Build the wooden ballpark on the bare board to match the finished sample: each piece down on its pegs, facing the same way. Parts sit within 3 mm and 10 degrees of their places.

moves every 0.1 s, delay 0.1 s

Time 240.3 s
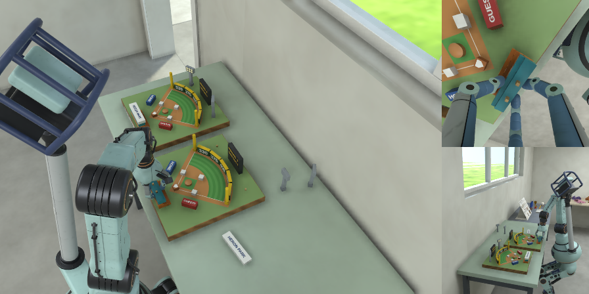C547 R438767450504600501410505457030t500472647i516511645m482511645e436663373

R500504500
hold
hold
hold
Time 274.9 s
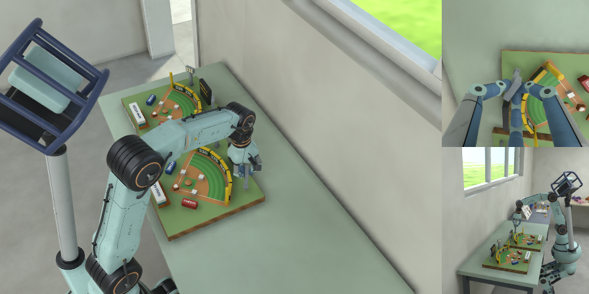C547 R515751456512599501401512502009t500483647i506507644m492507644e447669396

R500502500
R500503500
R500503500
R500503500
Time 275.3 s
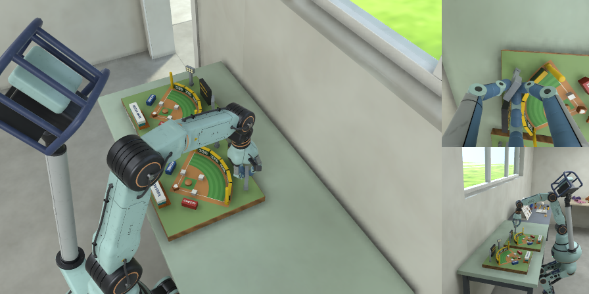C547 R515752456512599501401512502009t500483647i506507644m492507644e447669397

R500503500
R500503500
R500503500
R500502500
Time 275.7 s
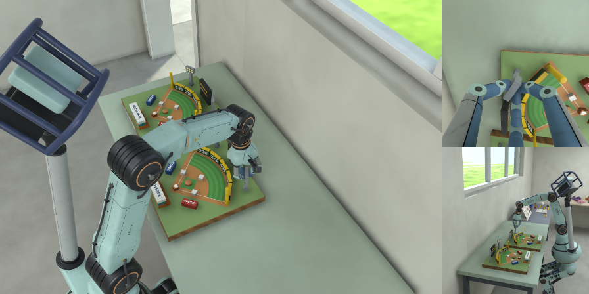C547 R515754456512599501401512502009t500483647i506507644m492507644e448669397

hold
hold
Rt500504498i498497499m502498499
Rt500499500i499500500m501500500
Rt500498500i502501500m498501500
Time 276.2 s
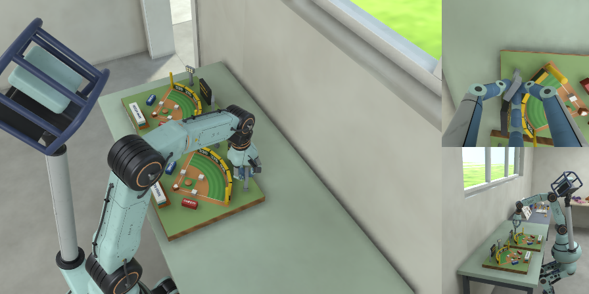C547 R515754456512599501401512502010t500482647i507507644m492507644e448669397

Rt500496500i504502500m496502500
Rt500490500i513506501m488506501
Rt500492500i513505502m488505502
Rt500496500i511504502m490504502
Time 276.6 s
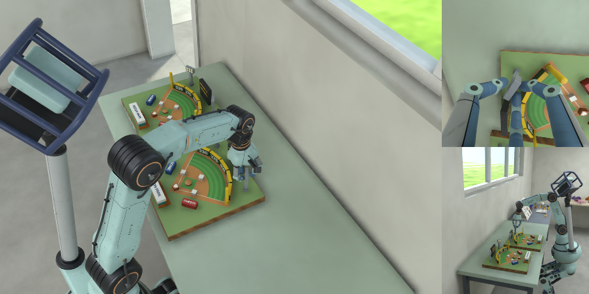C547 R515754456512599501401512502032t500473647i518512646m481512646e448669397

hold
Ri503501501
Rm498500500
Ri501500500
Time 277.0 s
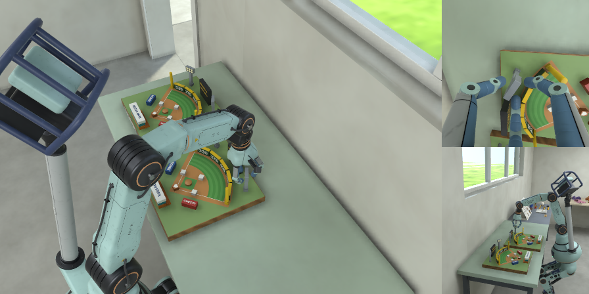C547 R515754456512599501401512502037t500473647i522513647m478513646e448669397

Ri501500500
hold
hold
hold
hold
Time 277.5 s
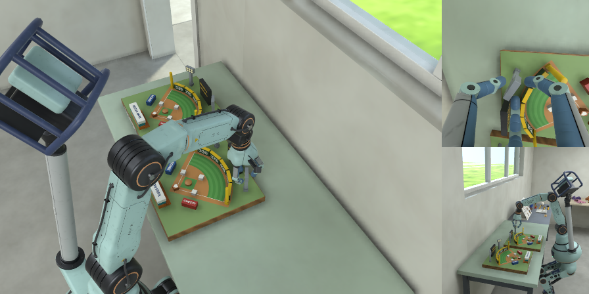C547 R515754456512599501401512502037t500473647i523513647m477513646e448669397

hold
R500496500
R499490500t500495500i505503500m495503500
R496477502500499500500t500483500i516509500m485509500
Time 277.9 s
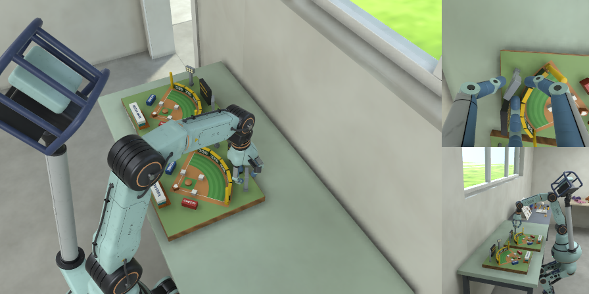C547 R515752456512599501401512502038t500473647i523513647m477513646e447669397

R491464505500498501500t500483500m485509500
R481455511499495502500
R472451517499493503500
R465451522499491503500
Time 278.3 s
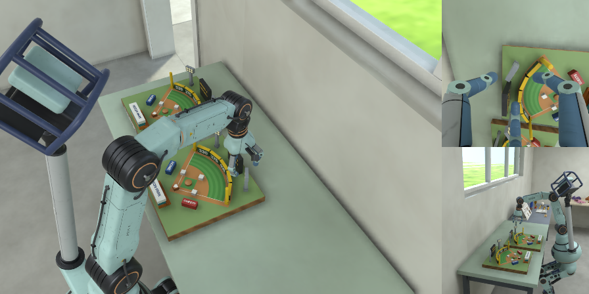C547 R508734460509600501401510496073t500455647i538522647m462522646e444667395

R460454524499490504500
R459466524498489505500
R461480524499489505500
R466495521499491504500
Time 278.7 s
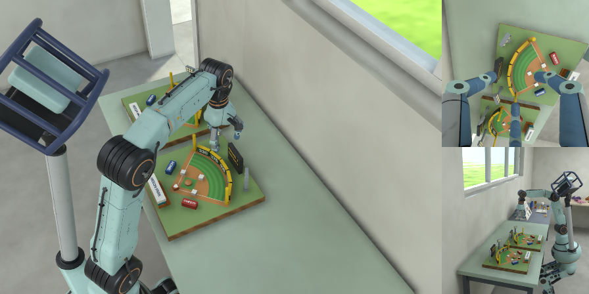C547 R490718470504600500402504480074t500455647i539522647m461523646e443667397

R472505516499493504500
R482508511500496503500
R492508506501498502500
R497505502
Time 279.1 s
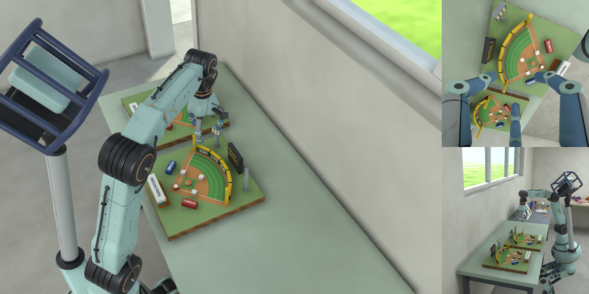C547 R482720475501600500404501473074t500455647i539522647m461523646e442668399

R499502500
R500500500500500500500
hold
hold
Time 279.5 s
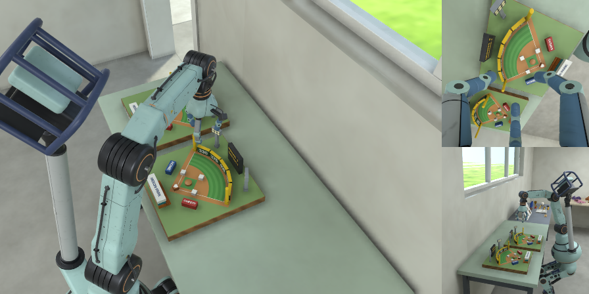C547 R481721475500600500404500473074t500455647i539522647m461523646e442668398

hold
hold
hold
hold
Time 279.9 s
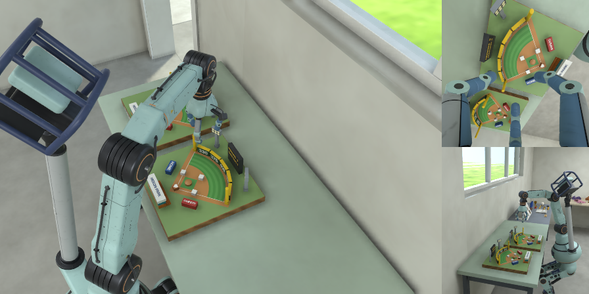C547 R481721475500600500404500473074t500455647i539522647m461523646e442668398

hold
hold
hold
hold
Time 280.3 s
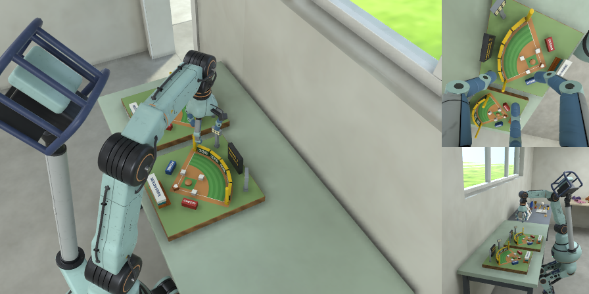C547 R481721475500600500404500473074t500455647i539522647m461523646e442668398

done
